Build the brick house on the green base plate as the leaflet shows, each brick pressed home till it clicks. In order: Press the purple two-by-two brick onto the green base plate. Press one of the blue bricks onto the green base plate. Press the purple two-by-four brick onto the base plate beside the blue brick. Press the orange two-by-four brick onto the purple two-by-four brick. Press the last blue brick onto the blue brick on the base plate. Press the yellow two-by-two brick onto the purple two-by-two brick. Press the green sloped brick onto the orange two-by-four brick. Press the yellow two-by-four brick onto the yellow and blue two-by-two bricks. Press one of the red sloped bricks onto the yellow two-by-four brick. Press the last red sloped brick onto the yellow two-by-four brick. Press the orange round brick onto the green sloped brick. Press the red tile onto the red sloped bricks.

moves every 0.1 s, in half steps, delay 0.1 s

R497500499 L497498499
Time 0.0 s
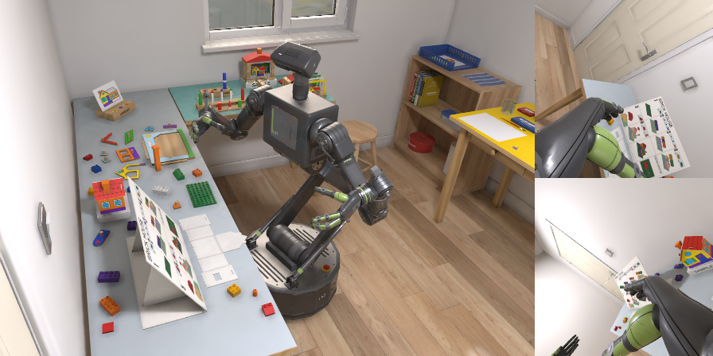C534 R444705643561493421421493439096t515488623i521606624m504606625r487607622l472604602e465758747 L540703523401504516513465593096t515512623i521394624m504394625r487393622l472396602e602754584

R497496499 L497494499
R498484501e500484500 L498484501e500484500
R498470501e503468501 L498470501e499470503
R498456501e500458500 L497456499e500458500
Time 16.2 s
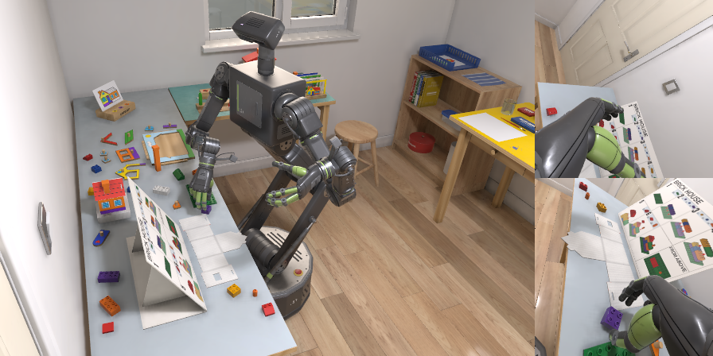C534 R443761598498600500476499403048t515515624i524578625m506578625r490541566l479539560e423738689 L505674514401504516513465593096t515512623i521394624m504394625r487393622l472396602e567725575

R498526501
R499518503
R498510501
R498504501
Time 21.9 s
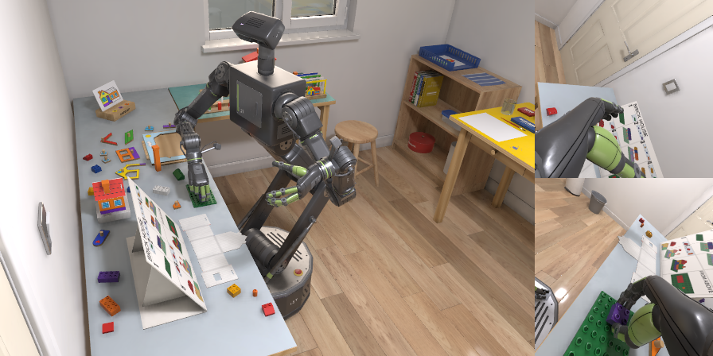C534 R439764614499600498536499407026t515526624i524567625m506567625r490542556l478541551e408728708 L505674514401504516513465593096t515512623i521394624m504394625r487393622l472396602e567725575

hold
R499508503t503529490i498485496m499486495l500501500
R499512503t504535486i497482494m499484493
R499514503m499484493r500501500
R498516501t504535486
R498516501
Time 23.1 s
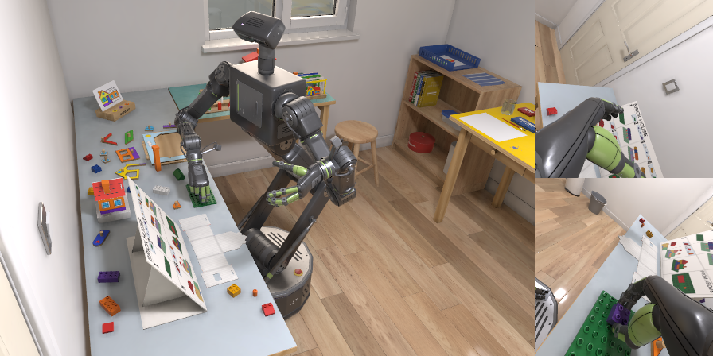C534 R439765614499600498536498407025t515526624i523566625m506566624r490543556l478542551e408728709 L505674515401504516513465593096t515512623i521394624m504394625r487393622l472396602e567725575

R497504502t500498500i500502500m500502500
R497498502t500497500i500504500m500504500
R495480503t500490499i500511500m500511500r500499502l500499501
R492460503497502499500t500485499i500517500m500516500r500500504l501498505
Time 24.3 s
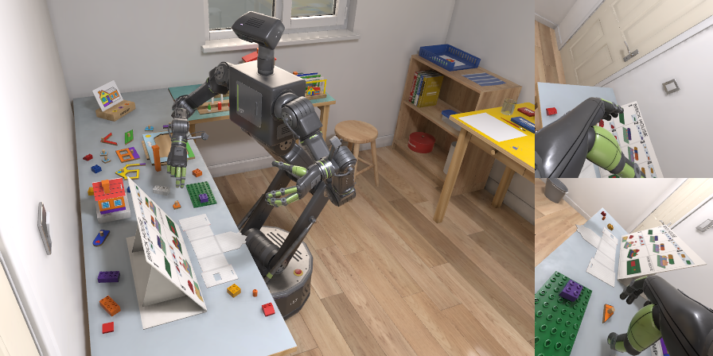C534 R410748618485596475514477404058t515510624i523583625m506583625r490540565l479538558e405717729 L505674514401504516513465593096t515512623i521394624m504394625r487393622l472396602e567725575

R409488524476520522500
R417490524476520522500l500501501
R422492525477520523500
R425496525478518525500
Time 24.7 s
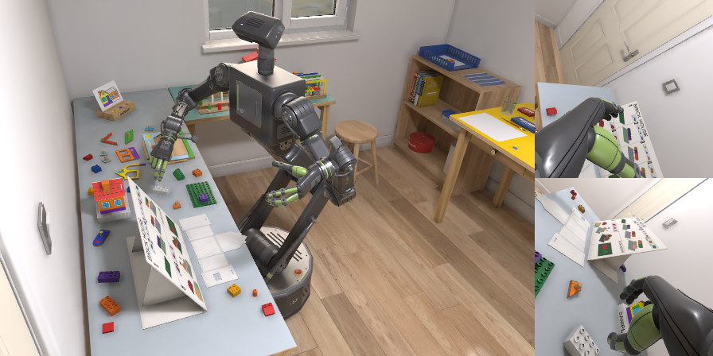C534 R391745623467587463504462408058t515510624i523583625m506583625r490540566l479539559e410715739 L505674514401504516513465593096t515512623i521394624m504394625r487393622l472396602e567725575

R422498528478518525500
R420498532482520523500
R413500536492522510500
R409498537504522495500
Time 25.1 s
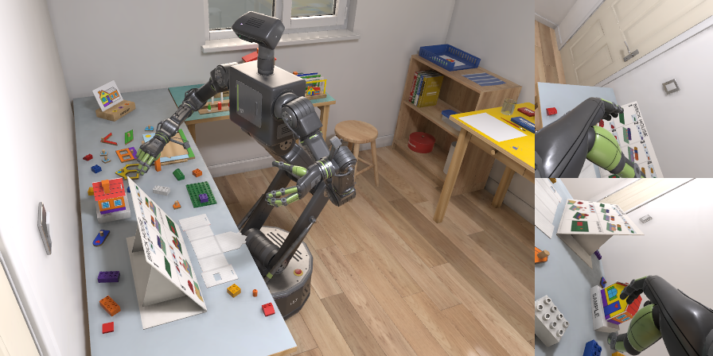C534 R374745629448574458499450414058t515510624i523583625m506583625r490540566l479539559e417718743 L505674515401504516513465593096t515512623i521394624m504394625r487393622l472396602e567725575

R404498537513522484500
R407500538516522477500
R412502542515522473500
R413502546515522473500
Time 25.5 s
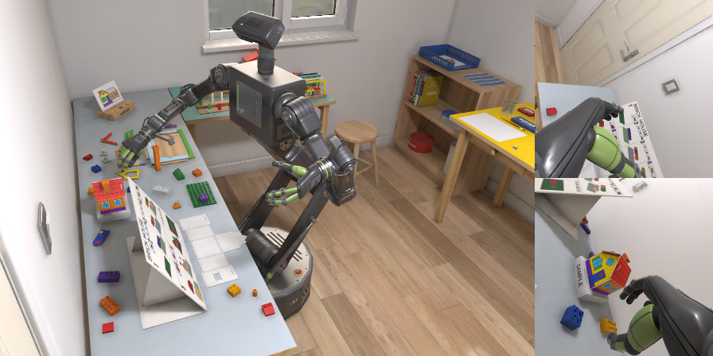C534 R356745636451582471481457412058t515510624i523583625m506583625r490540566l479539559e409710743 L505674515401504515513465593096t515512623i521394624m504394625r487393622l472396602e567725575

R412504549512520472500
R415506549511520473500
R414508552509520472500
R417512553511520470500
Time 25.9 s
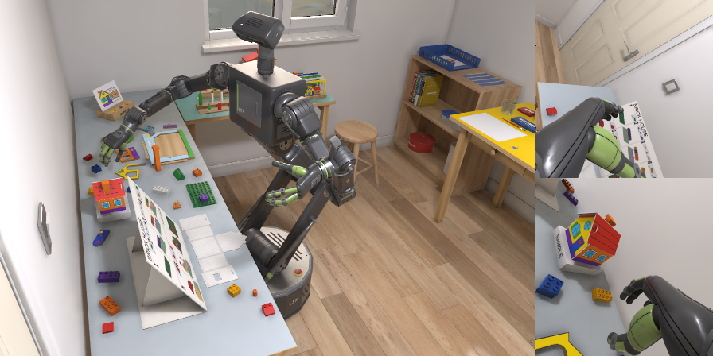C534 R335747649468594488458474413058t515510624i523583625m506583625r490540566l479539559e399699739 L505674515401504516513465593096t515512623i521394624m504394625r487393622l472396602e567725575

R419518552508522470500
R425524547507522471500
R438532541508520473500
R452538533507516475500
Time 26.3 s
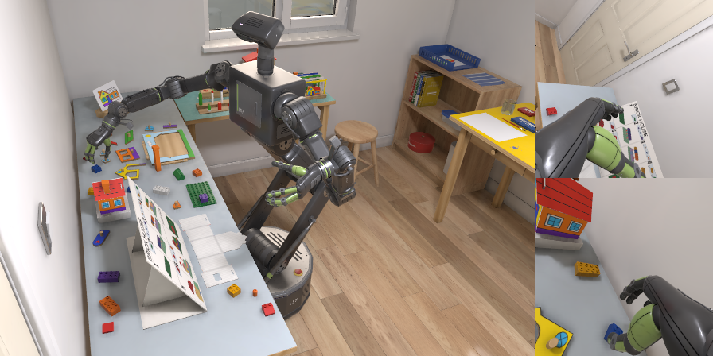C534 R320751659486599496442489419058t515510624i523583625m506583625r490540566l479539559e395699732 L505674515401504515513465593096t515512623i521394624m504394625r487393622l472396602e567725575

R470534521505510482500
R486524512503506491500
R496510505
hold
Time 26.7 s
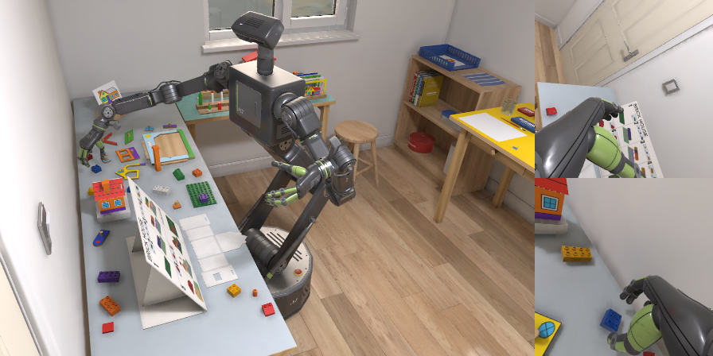C534 R314759664501600501435501424058t515510624i523583625m506583625r490540566l479539559e391701722 L504674514401505516513465593096t515512623i521394624m504394625r487393622l472396602e567725575

hold
hold
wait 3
R502498499
hold
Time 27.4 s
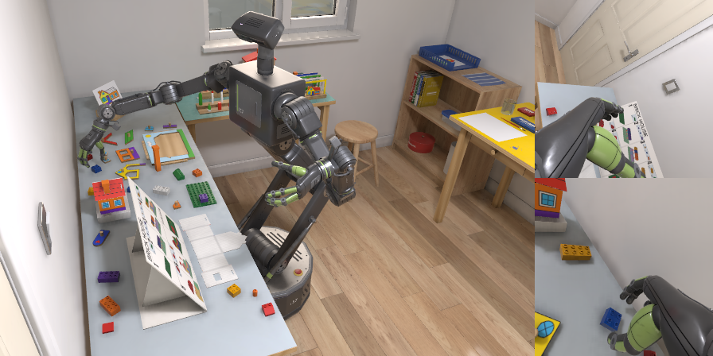C534 R314759664500600501435501424058t515510624i523583625m506583625r490540566l479539559e391701722 L504674514401504516513465593096t515512623i521394624m504394625r487393622l472396602e567725575

hold
hold
R499510503500498500500t500506500i501495500m500496500
R498524504
R499530503500498500500i500495500m500496500
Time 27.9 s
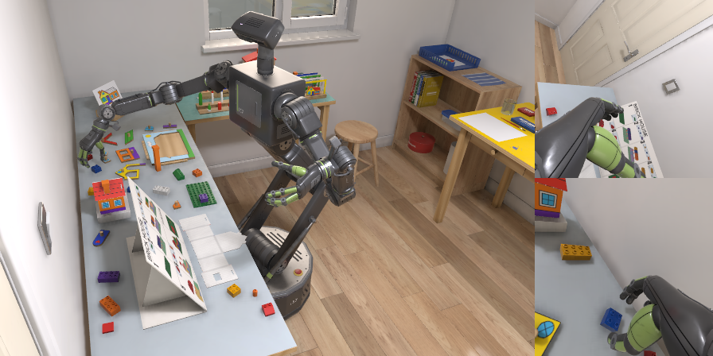C534 R314760664500600501435501424055t515512624i523582625m506582625r490540566l479539559e391702722 L505674514401504516513465593096t515512623i521394624m504394625r487393622l472396602e567725575

R501530502500498500500t500504500i500495500m500496500
R501522502t500504500i500495500m500496500
R500512500i500495500m500496500
Rt499503500i500495500m500496500
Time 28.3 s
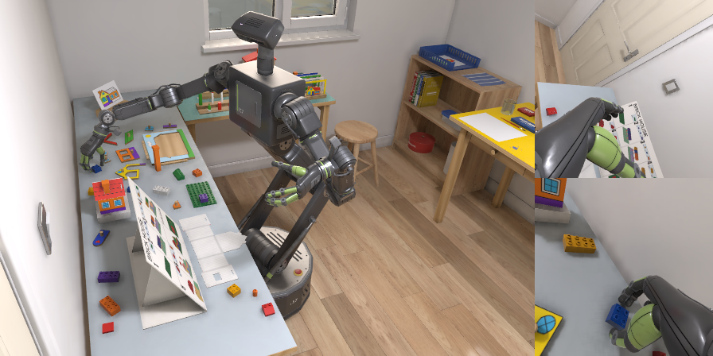C534 R313766664500600501436501423041t516518624i524574625m506576625r490540566l479539559e392704719 L504674514401505516513465593096t515512623i521394624m504394625r487393622l472396602e567725575

Rt499503500i500496500m500496500
R501498502t500503500i500496500m500496500
Rt500504500i500495500m500496500
Rt500504500m500496500
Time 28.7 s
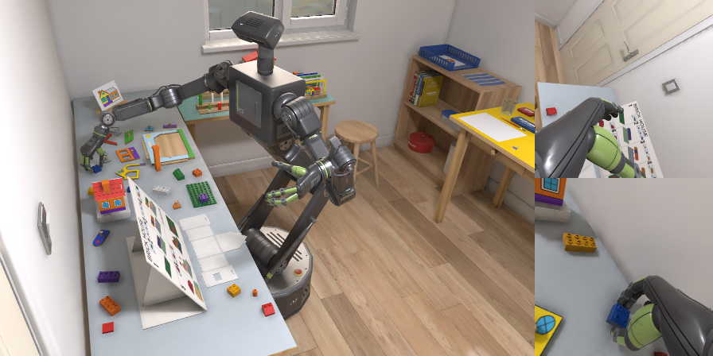C534 R313766664500600501436501423034t515521624i524569625m506571625r490540566l479539559e392704719 L504674514401504516513465593096t515512623i521394624m504394625r487393622l472396602e567725575

Rt500504500i500495500m500496500
Rt500499500i500501500m500496500
Rt500501500i499499500m501500500
Rt501510498i499495499m500498499r500500499l500500499
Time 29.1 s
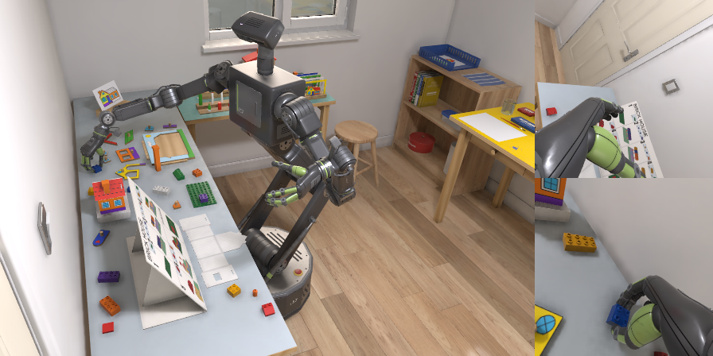C534 R313766664500600501436501423030t515522624i524567626m506567625r490540566l479539559e392704719 L504674514401504516513465593096t515512623i521394624m504394625r487393622l472396602e567725575

Rt502518496i499491498m500495498r500500497l500500497
R501496502t502521494i499490497m500492497l501500497
R504480499501500502500i499489497r500500497
R511460495499502506500i498488497m499491497r500500497l501501498
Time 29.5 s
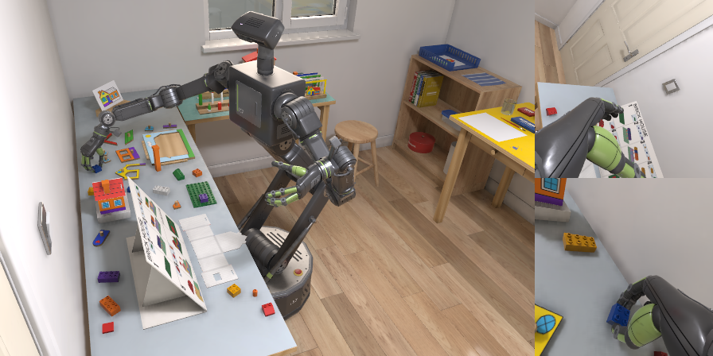C534 R313766664500600501436501423027t515525624i524566626m507567625r490540563l479539557e392704720 L504674514401504516513465593096t515512623i521394624m504394625r487393622l472396602e567725575

R530444487496504515500t502519495r500500497l500500498
R552438476492506523500r500500497l500500498
R576448462489508527500r500500497l500500498
R593464452488510528500
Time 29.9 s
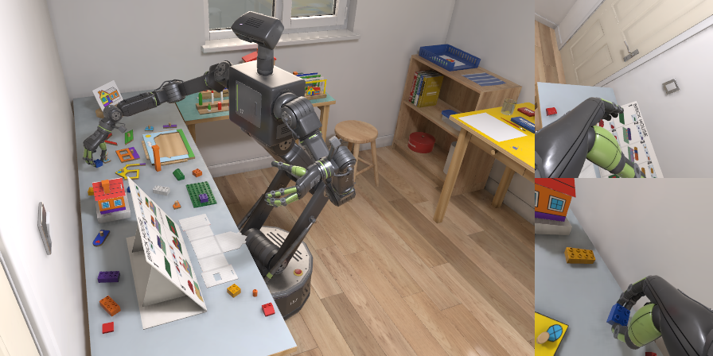C534 R321755660487599498434490426026t515525624i523566626m506567625r490540560l479540554e397701734 L504674515401504516513465593096t515512623i521394624m504394625r487393622l472396602e567725575

R603476448483510529500r500501498l500501498
R604480447481508528500
R605480451481508528500
R607484457478510528500r499501499l500501499
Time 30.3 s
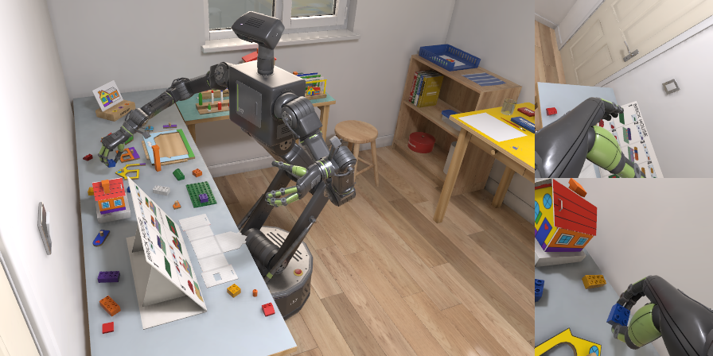C534 R342750649466593488434467433026t515525624i523566626m506567625r491541557l479541552e406708742 L505674515401504516513465593096t515512623i521394624m504394625r487393622l472396602e567725575

R605488466475510527500
R604494474474508523500
R604500481476508512500r500502499
R606506485480506499500
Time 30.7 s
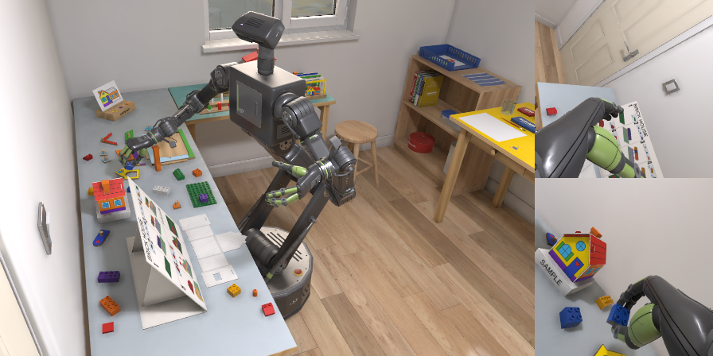C534 R361747642450583476438446443026t515525624i523566626m506567625r490541556l478542551e420722742 L505674514401504516513465593096t515512623i521394624m504394625r487393622l472396602e567725575

R603508487489506484500
R599510488497506471500e535524488
R596512487504506463500
R596514487507506461500
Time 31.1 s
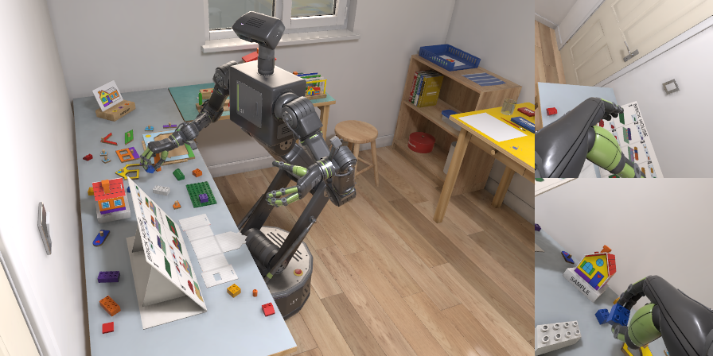C534 R387748638460587471428450452026t515525624i523566626m506567625r490543556l478542551e436732739 L505674515401504516513465593096t515512623i521394624m504394625r487393622l472396602e567725575

R598514483510506462500
R600514479512506465500
R603512472513508469500
R602512468515512473500e557542407
